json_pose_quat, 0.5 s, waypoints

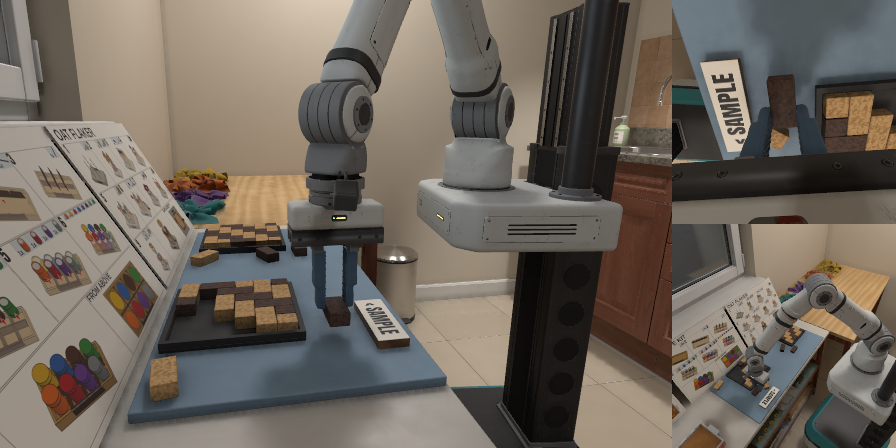R 400 430 61, 0 1 -100, 99 15 0, 24. Camera 432 945 278, -6 -97 -23, -100 6 1
{"arm": {"position": [0.400, 0.430, 0.061], "rotation": [0.001, -0.652, -0.758, -0.003], "gripper": 0.024}}

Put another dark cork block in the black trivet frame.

{"arm": {"position": [0.435, 0.424, 0.082], "rotation": [0.000, -0.771, -0.636, 0.000], "gripper": 0.000}}
